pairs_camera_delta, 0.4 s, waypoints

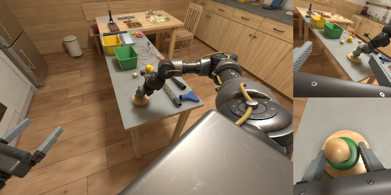R -40 -29 795, -41 25 88, 69 -54 48, 61. L -319 90 377, 26 -67 70, 97 17 -19, 110. Base. Camera 638, 0 -67 -74

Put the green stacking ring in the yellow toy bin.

R: position x=+0 y=-40 z=-45 rotation rx=-0.2 ry=-0.2 rz=+0.1 grip=-9 | L: position x=+0 y=+0 z=+0
